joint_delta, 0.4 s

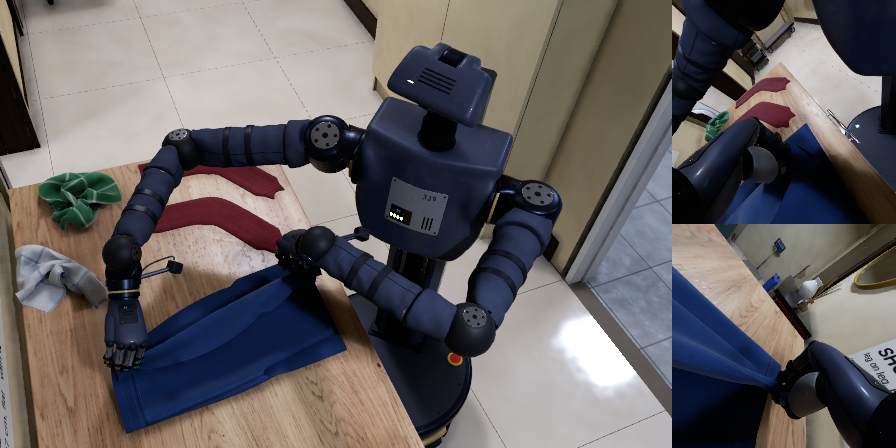R joints 60 71 -62 87 101 -41 -45, 613 -399 879, 33 -3 -94, 68 70 21, 1, tips 15 31 124, 21 47 125, 2 46 125, -13 47 121, -28 49 109. L joints 88 -4 -86 98 110 -63 -37, 271 -187 920, 0 0 -100, 70 72 0, 0, tips 14 -41 124, 22 -54 126, 3 -53 127, -13 -47 121, -28 -49 109. Torso joints 601. Base. Camera 1088 164 2046, -63 -22 -74, -39 92 6

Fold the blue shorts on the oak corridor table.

R564455486493415448597499t503530488i498483491m502492496r500500500l500501500 L548574545499583437448500t505467484i497518491m501512494r500499501l500500500 B500500500
